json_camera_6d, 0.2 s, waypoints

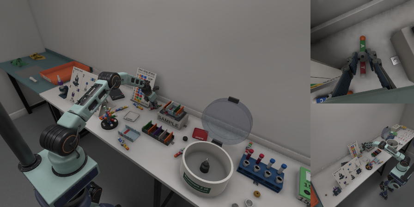R 2 18 1413, 30 55 78, 71 41 -56, 29. Base. Camera 1687, 2 -81 -58
{"arm": {"position": [0.002, 0.018, 1.413], "rotation": [0.631, -0.729, 0.265, 0.715, 0.414, -0.564], "gripper": 0.029}, "base": [0.000, 0.000, 0.000]}

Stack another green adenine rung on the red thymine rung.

{"arm": {"position": [0.000, 0.011, 1.407], "rotation": [0.631, -0.729, 0.265, 0.715, 0.414, -0.564], "gripper": 0.018}, "base": [0.000, 0.000, 0.000]}
